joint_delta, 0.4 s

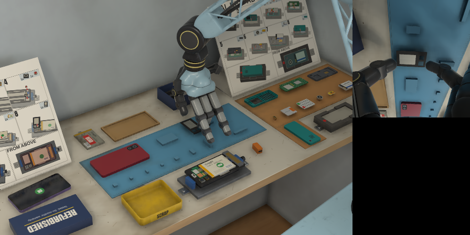R joints 33 46 38 101 -38 46 -151, 733 -73 891, 0 0 -100, -99 10 0, 58, tips 0 -42 166, 30 123 158, 0 40 168, -30 122 159. Torso joints 497. Camera -302 940 1872, 61 -56 -56, -67 -74 1

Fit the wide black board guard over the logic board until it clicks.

R492512489502490485509500t500500500i500502498m500500500r500504496
